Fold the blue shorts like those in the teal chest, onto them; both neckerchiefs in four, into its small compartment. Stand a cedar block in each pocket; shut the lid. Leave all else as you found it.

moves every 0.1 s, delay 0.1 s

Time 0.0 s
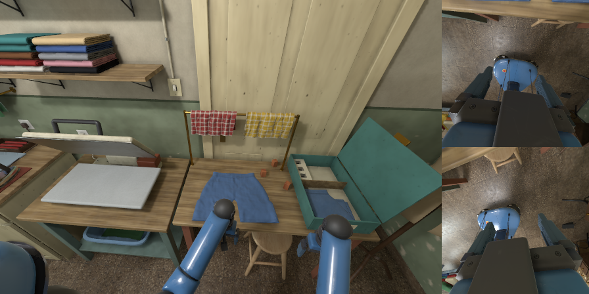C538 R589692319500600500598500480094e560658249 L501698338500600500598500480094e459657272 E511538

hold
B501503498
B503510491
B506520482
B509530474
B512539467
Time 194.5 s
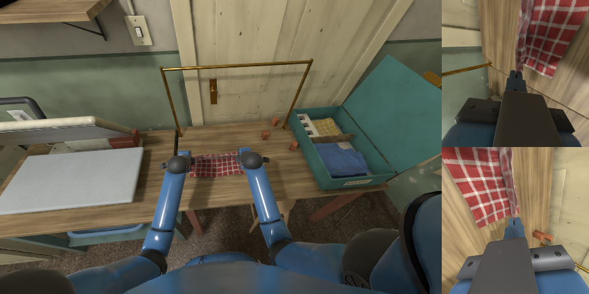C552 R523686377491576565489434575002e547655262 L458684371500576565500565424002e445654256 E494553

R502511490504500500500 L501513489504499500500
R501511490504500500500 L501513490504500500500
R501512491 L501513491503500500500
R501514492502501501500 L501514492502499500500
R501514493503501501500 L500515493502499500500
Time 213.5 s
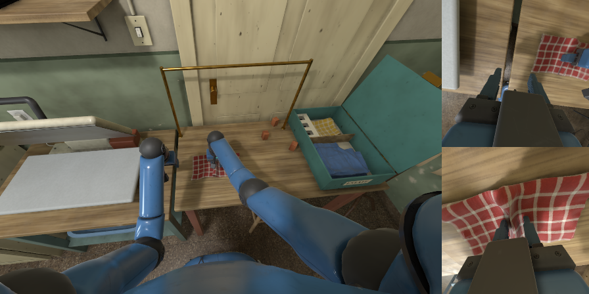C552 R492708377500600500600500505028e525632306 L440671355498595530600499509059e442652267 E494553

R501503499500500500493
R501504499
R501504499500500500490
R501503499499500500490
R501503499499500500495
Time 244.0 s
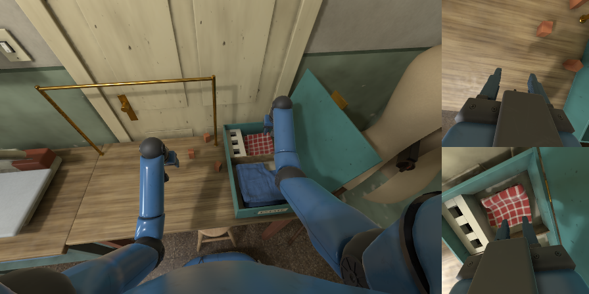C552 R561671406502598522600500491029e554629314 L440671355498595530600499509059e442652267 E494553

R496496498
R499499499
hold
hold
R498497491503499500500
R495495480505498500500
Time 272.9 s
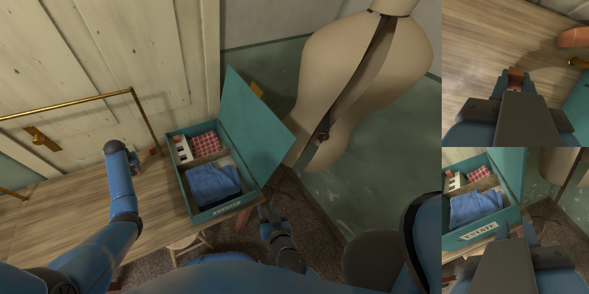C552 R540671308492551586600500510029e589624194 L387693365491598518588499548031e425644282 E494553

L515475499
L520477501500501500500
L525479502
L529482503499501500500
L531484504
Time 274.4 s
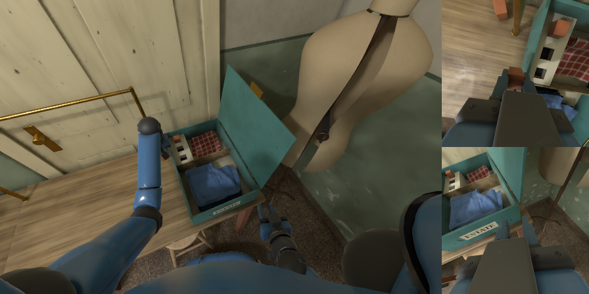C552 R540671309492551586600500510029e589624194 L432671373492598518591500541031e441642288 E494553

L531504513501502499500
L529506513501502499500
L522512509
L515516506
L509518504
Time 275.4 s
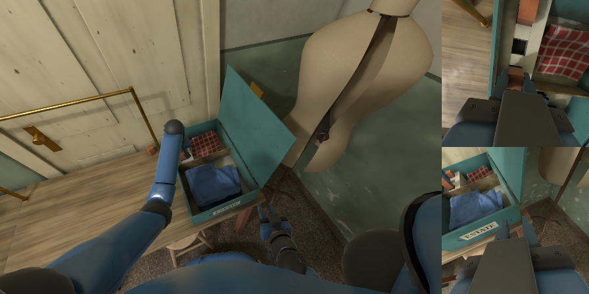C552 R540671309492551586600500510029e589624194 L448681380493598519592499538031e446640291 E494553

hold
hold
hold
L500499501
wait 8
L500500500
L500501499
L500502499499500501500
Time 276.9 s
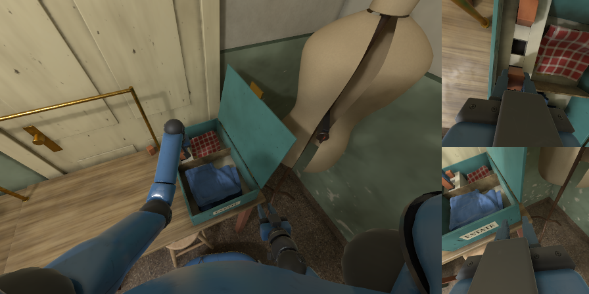C552 R540671308492551586600500510029e589624194 L448682380493598519592499538031e446640291 E494553

L500504500
L500504500
L500504500
L500504500
L500504500
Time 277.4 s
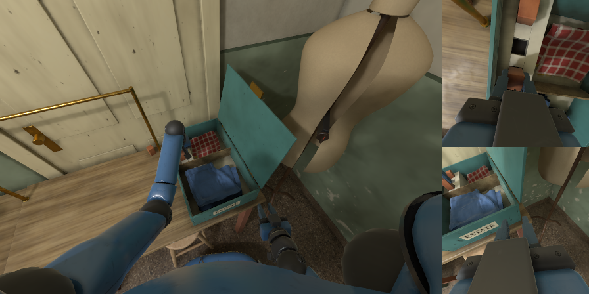C552 R540671308492551586600500510029e589624194 L448684380492598518592501538031e447640291 E494553

L500504499
L500504499
L500504500
L500504500
L500504500
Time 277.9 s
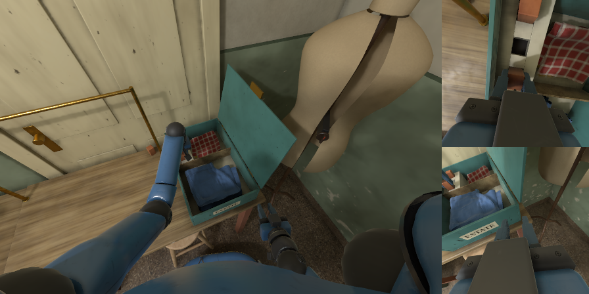C552 R540671308492551586600500510029e589624194 L448686380492598518592501538031e447640290 E494553

L500504500
L500504500
L500504500
L500504500
L500503500
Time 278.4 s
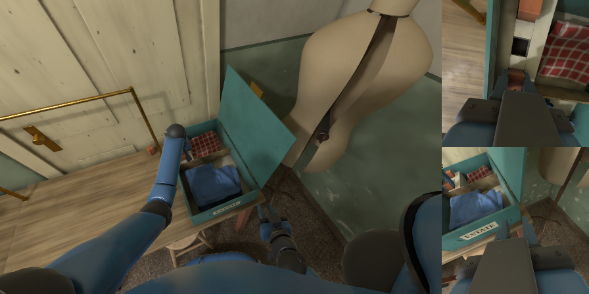C552 R540671308492551586600500510029e589624194 L448689380492598518592501538031e447640290 E494553

L500502499
hold
hold
L500501499499500500511
hold
hold
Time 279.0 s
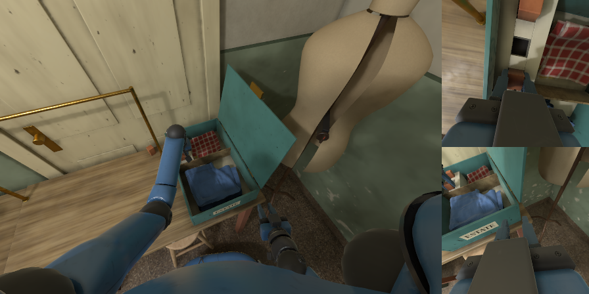C552 R540671309492551586600500510029e589624194 L448689380492598518592500539031e446640290 E494553

hold
hold
hold
hold
hold
L500496500
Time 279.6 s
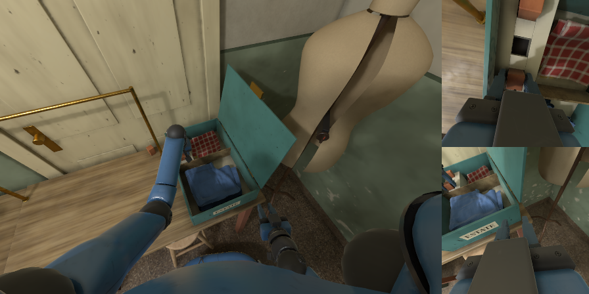C552 R540671309492551586600500510029e589624194 L448689380492598518592501539042e447641290 E494553

L500492500
L500487499501500500500
L501483497
L501483496501500500500
L501484496501500500500
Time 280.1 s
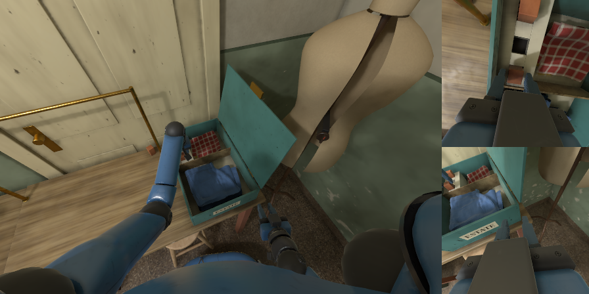C552 R540671308492551586600500510029e589624194 L448682379492598519592500539042e447641290 E494553

L501487497501500500500
L501490497
hold
L500498500
hold
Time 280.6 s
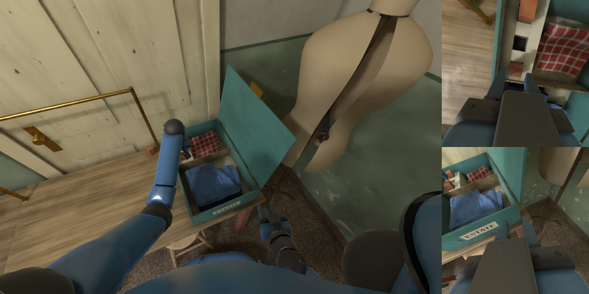C552 R540671309492551586600500510029e589624194 L449678378492598520592500539042e447641289 E494553

hold
L493497497502504501500
L486493494503507501503
L478489491503511501500
L472487490504514501504
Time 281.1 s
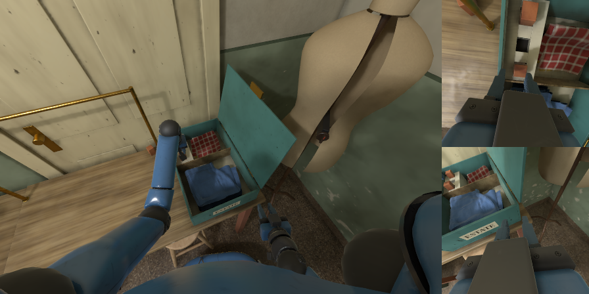C552 R540671308492551586600500510029e589624194 L443675375493597524596500529042e444643285 E494553

L469489490505515501500
L469492491504515501500
L469494492503516501500
L469496494503516501500
L469497495503516500500
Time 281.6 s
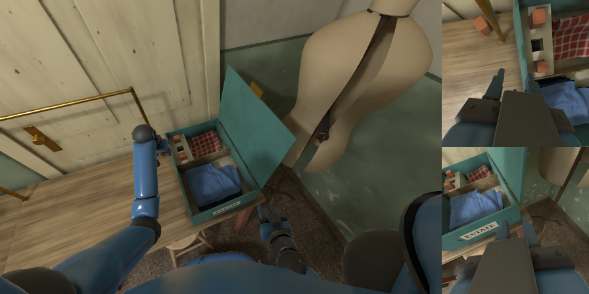C552 R540671309492551586600500510029e589624194 L426671371500594533600500499046e437647279 E494553

L469497497502516500500
L469497498502515500500
L471498499503515500500
L473498501503516500500
L474498503502516500500
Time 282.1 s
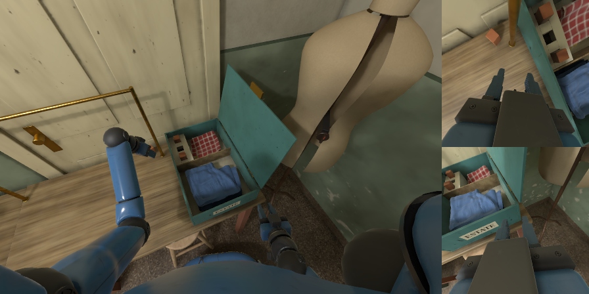C552 R540671309492551586600500510029e589624194 L410669370512593536595500469046e428645280 E494553

L475498505501516500500
L475498507500516500500
L476498510500516500500
L478499511501515500500
L482499509501513500500
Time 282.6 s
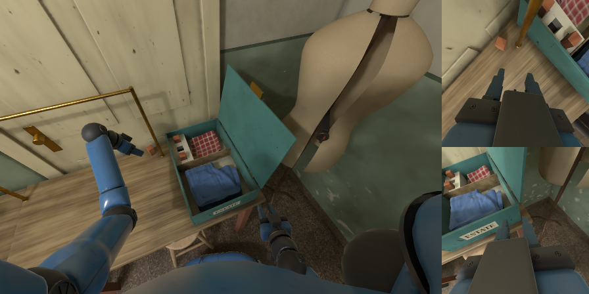C552 R540671308492551586600500510029e589624194 L396669375523592532581500442046e418638288 E494553

L487499507500509500500
L494499504500504500500
hold
hold
hold
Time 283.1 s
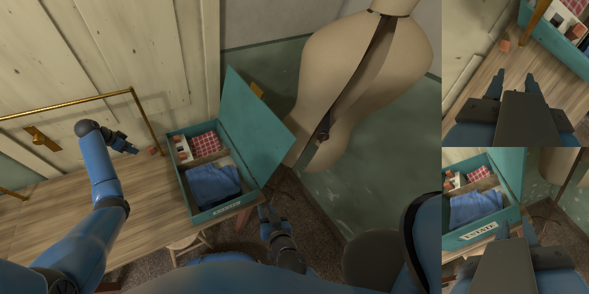C552 R540671308492551586600500510029e589624194 L393668377525592530576500435046e415635291 E494553

hold
R500502500 L500502500
R500508500e500508500 L500508500e500508500
R500516500e500517500 L500516500e500517500
R500522500e500522500 L500523500e500522500
R500525500e500522501 L500526500e501522499
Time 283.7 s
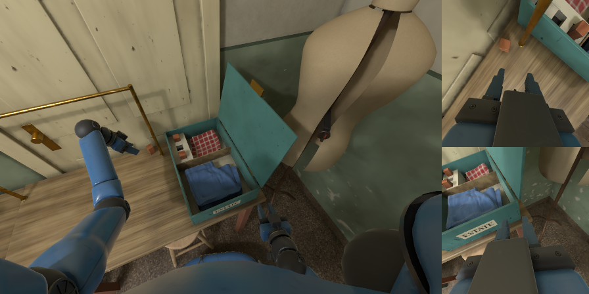C552 R540671309492551586600500510029e589625194 L393669377525592530576500435046e415636291 E494553

R500524500e500521501 L500524500e501521499
R500520500e500520500 L500519500e500520500
R500519500e500520500 L500519500e500520500
R500517500e501519500 L500517500e500520500
R500511500e502517499 L500511500e499517501
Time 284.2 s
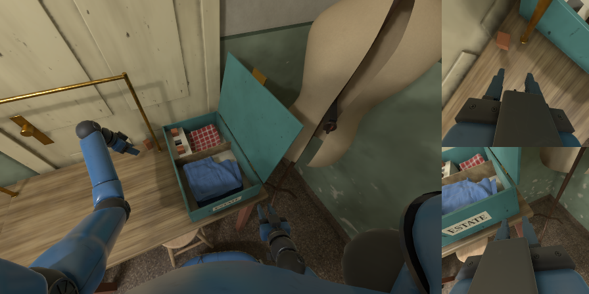C552 R540672309492551586600500510029e589625194 L393670377525592530576500435046e415636291 E494553

hold
hold
hold
hold
hold
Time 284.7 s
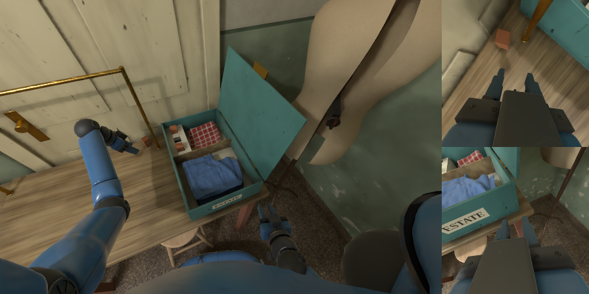C552 R540671309492551586600500510029e589624194 L393668377525592530576500435046e415635291 E494553

hold
hold
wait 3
L500500503500501500500
L500500507500502501500
L500501511500502501500
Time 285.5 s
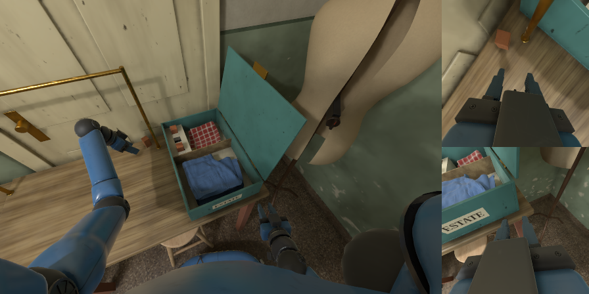C552 R540671309492551586600500510029e588624193 L393668378525592530575501434046e415634293 E494553

L500502514500502500500
L500502515500503500500
L501502515500503500500
L502502515500502500500
L502502515500502500500
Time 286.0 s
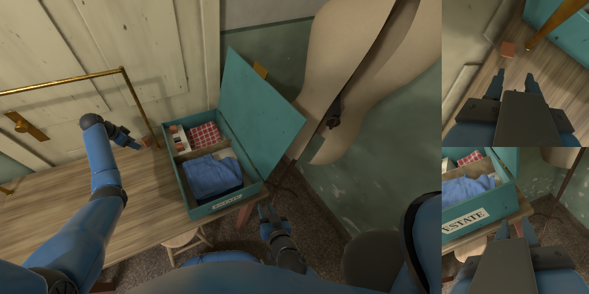C552 R540671309492551586600500510029e588624193 L393670386527592528572500431046e413627299 E494553

L503502515
L503502515
L504502515
L505502514
L504502511
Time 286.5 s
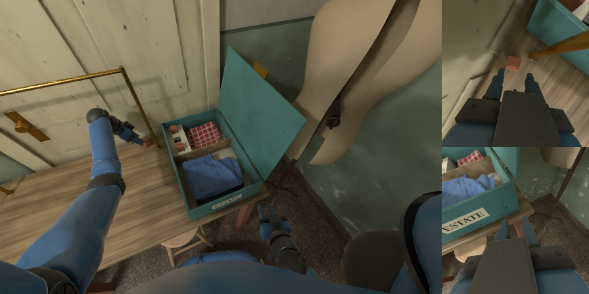C552 R540671309492551586600500510029e588624193 L395671395527592528571500430046e413620306 E494553

L503502508
hold
hold
hold
hold
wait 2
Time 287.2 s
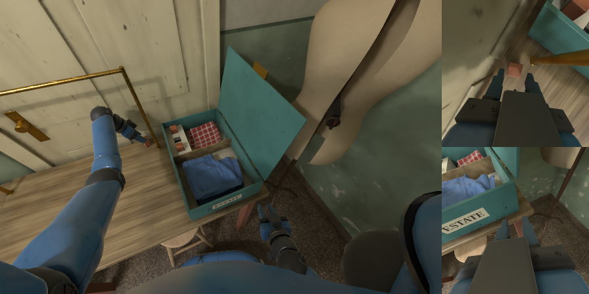C552 R540671309492551586600500510029e588624193 L396672397527592528571500430046e413619307 E494553

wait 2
L500501500
L501503501
L502504502
L502504502
L501504502500501500500
L501505502
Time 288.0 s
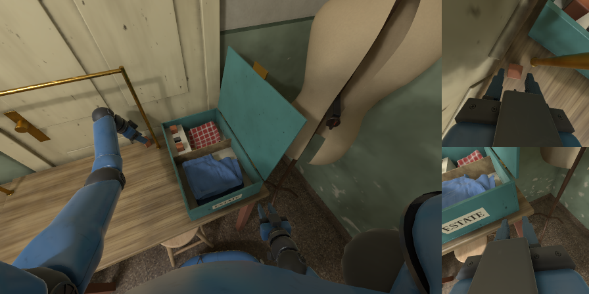C552 R540671309492551586600500510029e588624193 L397674397527592528571500430046e413618308 E494553

L502505502
L502505501
L501504502
L502505502
L502505502
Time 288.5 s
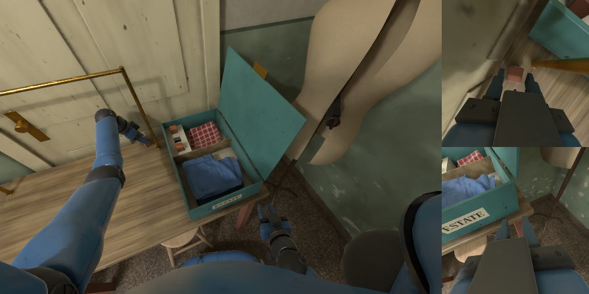C552 R540671309492551586600500510029e588624193 L398676399527592528571500429046e413616309 E494553

L501505502
L501504502
L502504501
L502505502
L501505502
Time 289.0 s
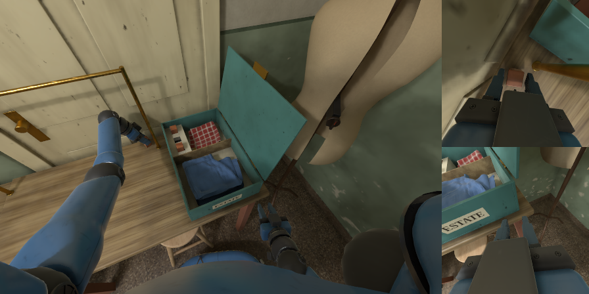C552 R540671309492551586600500510029e588624193 L399679400527592528571500429046e413615310 E494553

L501503501
hold
hold
L500499500500500500460
L500500500500500500460
L500500500500500500460
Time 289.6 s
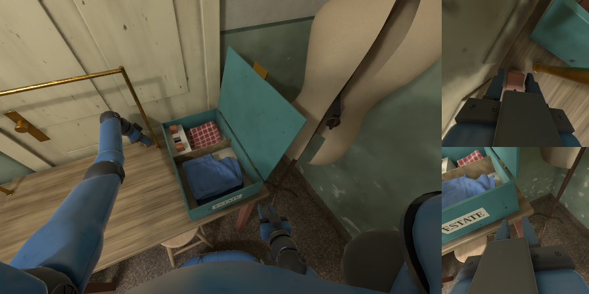C552 R540671309492551586600500510029e588624193 L399680400527592528571500429046e413614311 E494553

hold
L500499500500500500490
L500499500500500500490
L500499500500500500490
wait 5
L497495496
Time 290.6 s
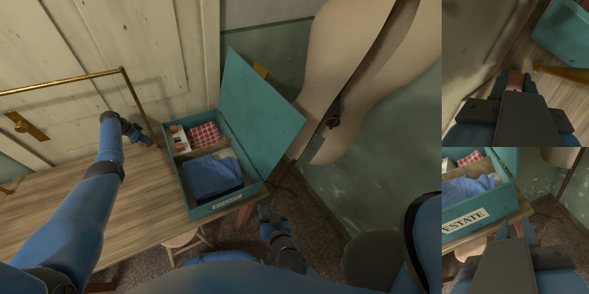C552 R540671309492551586600500510029e588624193 L399680400527592528571500429035e413614311 E494553

L495489491
L493485484500499500500
L492482479499497500500
L493482474499495500500
L495483472500494499500
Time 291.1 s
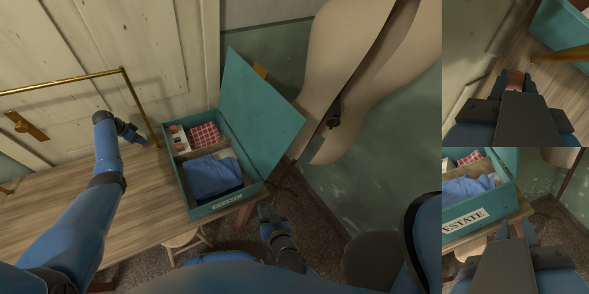C552 R540671309492551586600500510029e588624193 L396673393526592528573500432035e414625302 E494553

L501485473500492499500
L508485475500490500500
L513485476500487500500
L517484477499485499500
L520485479499485499500
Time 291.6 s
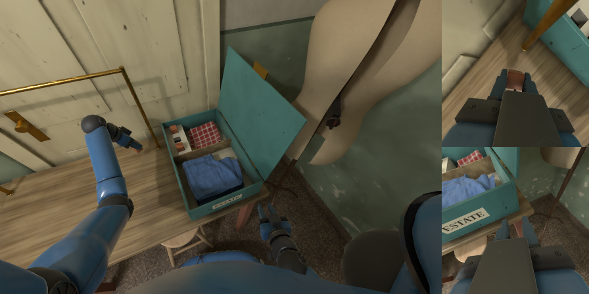C552 R540671309492551586600500510029e588624193 L399664378520592533585501448035e420638289 E494553

L521486482500485500500
L520486487500485500500
L520487493500485500500
L523488499500485500500
L527488502500485500500
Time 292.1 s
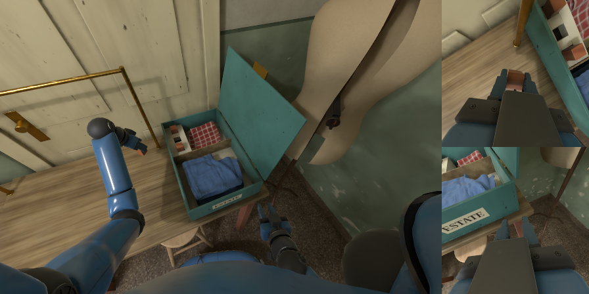C552 R540671309492551586600500510029e588624193 L410657371509592538597501474035e428643284 E494553

L530488505500485499500
L531490507500485499500
L530493509500486500500
L529496511500487500500
L527497515500487500500
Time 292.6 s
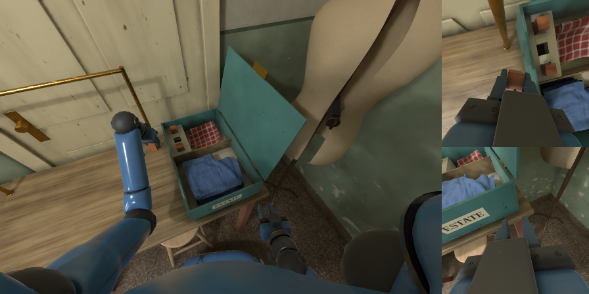C552 R540671309492551586600500510029e588624193 L426652374499592539600500502035e437643287 E494553

L526498519500487500500
L524499522500488500500
L521500524500488500500
L516501525501488500500
L512505524501489500500
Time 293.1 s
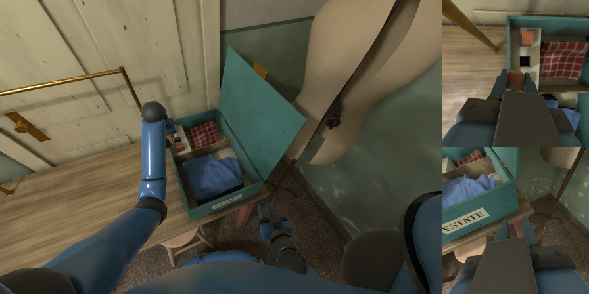C552 R540671309492551586600500510029e588624193 L439651386489592537596501527035e444636296 E494553

L507513521500492500500
L503520516500494500500
L501521509
L500518503
L500510500
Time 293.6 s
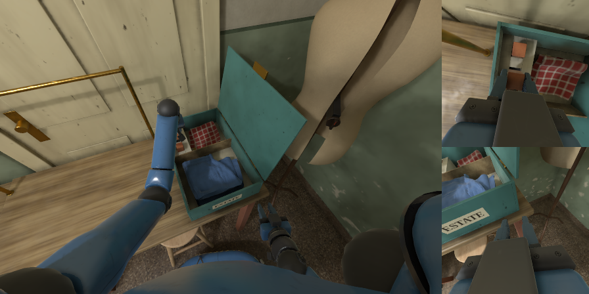C552 R540671309492551586600500510029e588624193 L442660395485592535592501538035e446634299 E494553

hold
hold
hold
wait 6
L500501500
L500502500500499499500
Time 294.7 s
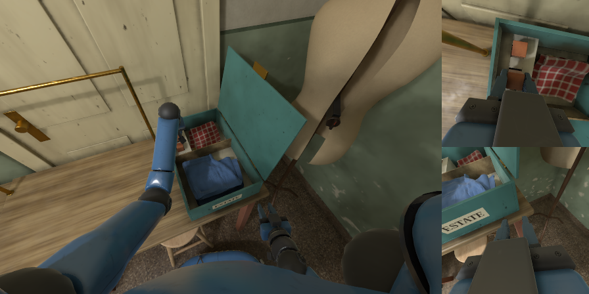C552 R540671309492551586600500510029e588624193 L442662395485592536593501538035e446634298 E494553

L500503500
L500503500
L500504500501500500500
L500504500
L500504500
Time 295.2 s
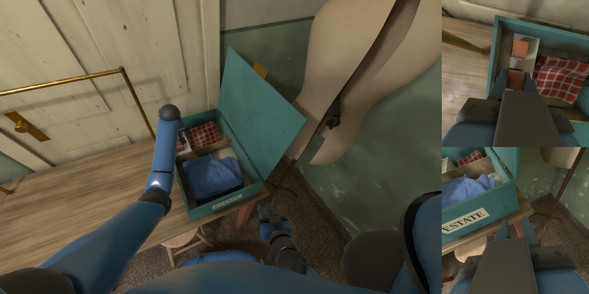C552 R540671309492551586600500510029e588624193 L442664395485592536592499539035e446635298 E494553

L500504500
L500504500
L500504500
L500504500
L500504499
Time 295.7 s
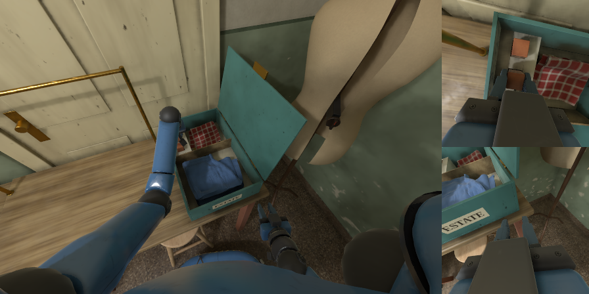C552 R540671309492551586600500510029e588624193 L442667395485592536592499539035e446635297 E494553

L500504499
L500504500
L500504500
L500503500
L500502500
